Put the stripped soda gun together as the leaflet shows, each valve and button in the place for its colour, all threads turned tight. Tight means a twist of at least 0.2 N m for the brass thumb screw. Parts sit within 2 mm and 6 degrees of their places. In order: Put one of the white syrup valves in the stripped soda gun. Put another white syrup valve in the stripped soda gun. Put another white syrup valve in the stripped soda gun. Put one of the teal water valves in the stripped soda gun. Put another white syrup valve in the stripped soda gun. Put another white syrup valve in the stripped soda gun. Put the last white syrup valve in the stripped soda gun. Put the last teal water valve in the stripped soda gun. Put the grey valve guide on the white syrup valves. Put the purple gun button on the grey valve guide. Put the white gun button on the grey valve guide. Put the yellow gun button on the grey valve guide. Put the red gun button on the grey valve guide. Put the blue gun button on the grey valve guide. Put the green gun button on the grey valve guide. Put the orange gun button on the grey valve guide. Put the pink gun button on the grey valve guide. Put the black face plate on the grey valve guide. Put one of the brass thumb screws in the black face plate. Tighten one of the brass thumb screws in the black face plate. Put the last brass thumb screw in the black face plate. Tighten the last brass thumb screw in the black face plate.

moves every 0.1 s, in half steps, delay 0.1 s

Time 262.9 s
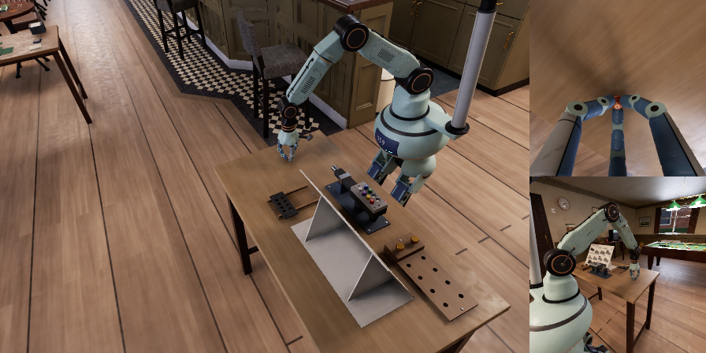C543 R509748548500600500430500429009t500487647i510506647m489506647e567620560

R500492500t500509496i489494494
R500480500
R502462496
R508444491501500502500
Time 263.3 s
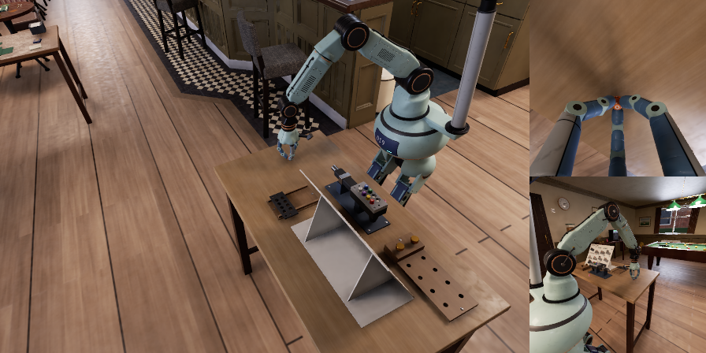C543 R509745548500600500430500429008t500487646i510506646m489506646e569617561

R522438473
R540444447501500502500
R557452425501500504500
R563460418501500504500
